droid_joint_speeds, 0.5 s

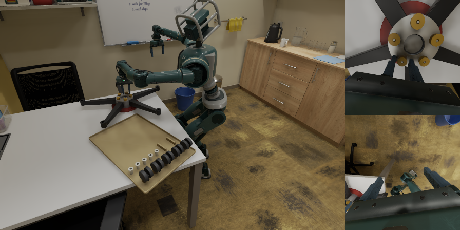R joints 111 80 -87 110 -79 110 -104, 368 -401 232, 1 0 -100, -70 -72 -1, 110. L joints 89 17 -90 73 89 -89 161, 537 65 85, 0 0 -100, 96 27 0, 33. Torso joints 249. Base. Camera 84 1297 733, 8 -83 -56, -100 -9 -1

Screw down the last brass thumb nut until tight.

[0.00, 0.00, 0.00, 0.00, 0.00, 0.00, 0.00, 0.00, 0.00, 0.00, -0.01, 0.00, 0.00, 0.00, -2.22, 0.94, 0.001, 0.000, 0.000, 0.000]
